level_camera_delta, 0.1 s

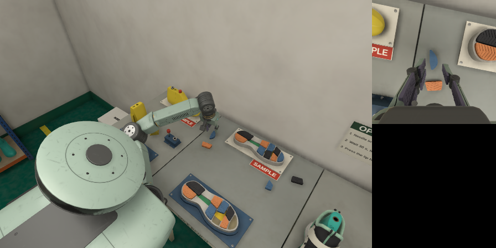R 112 835 844, 18 94 29, 86 -1 -51, 37. Base. Camera 916, -2 69 73, 100 3 0

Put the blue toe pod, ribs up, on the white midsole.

R502503503502500500500 B500500500
